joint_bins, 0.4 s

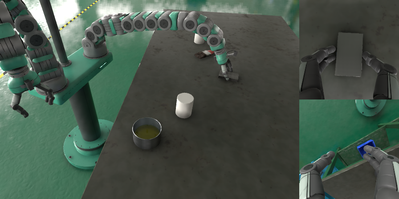R joints 30 2 12 22 -23 29 -107, 379 -529 198, 0 1 -100, 25 97 1, 71, tips 0 -44 145, 12 44 147, -12 44 147. L joints 2 25 0 2 -2 23 91, 971 250 21, 49 5 -87, 5 -100 -3, 66, tips 0 42 145, 12 -41 147, -12 -42 146. Camera 975 -843 707, -32 68 -66, 91 42 0

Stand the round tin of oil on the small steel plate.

128 128 128 128 128 128 128 143 128 128 128 128 128 128 128 128 128 128 128 128 128 128 128 128 143 128 131 128 128 127 128 128 128 129
